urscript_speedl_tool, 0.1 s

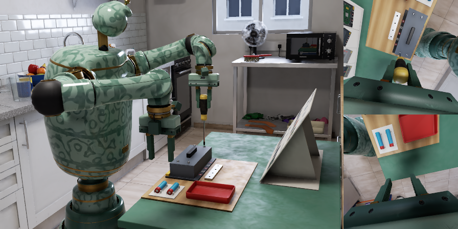R -43 391 1094, 0 100 1, 92 0 -38, 50. L 113 334 1500, -3 100 -8, -96 -1 27, 29. Base. Camera 568, -1 24 97, 100 3 0

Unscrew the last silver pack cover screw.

speedl(in_tool([0.000, 0.000, 0.000, 0.00, 0.00, 0.00]), a=5) # right
rq_move(139) # right
speedl(in_tool([0.010, 0.007, 0.002, -0.19, -0.05, 2.29]), a=5) # left
rq_move(211) # left
set_base([0.000, 0.000, 0.00])
